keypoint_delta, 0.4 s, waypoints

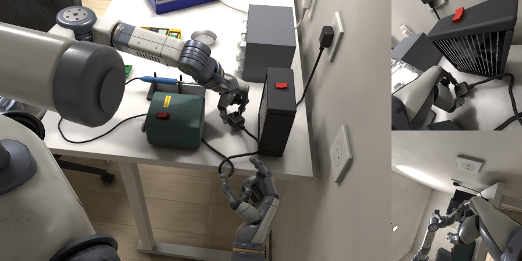R 86 550 375, -49 -47 74, 83 0 55, 38, tips 15 11 124, 15 83 125, 6 43 74, -10 40 66, -21 39 59. L 95 629 599, 4 99 -14, -79 -6 -61, 18, tips 15 -23 124, 16 -67 125, 6 -45 62, -10 -43 56, -22 -42 51. Camera 1411, 0 75 66, 100 0 0

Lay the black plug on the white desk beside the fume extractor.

R500500500504500503496500498t500500500i500501500m500500500r500500500l500500500 L500509500513502510489500491t507460483i506538481m500500500r500501500l501500500
